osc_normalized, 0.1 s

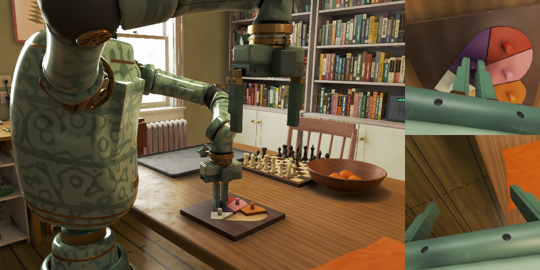R 444 -367 329, 0 -1 -100, 87 50 -1, 110. L 393 16 30, 0 0 -100, 94 35 0, 10. Base. Camera 337 -933 420, 0 98 -20, 100 0 1

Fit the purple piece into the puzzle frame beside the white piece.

[0.000, 0.000, 0.000, 0.000, 0.000, 0.000, -1.00, -0.003, -0.002, 0.000, 0.000, 0.000, 0.000, 0.56, 0.000, 0.000, 0.000]
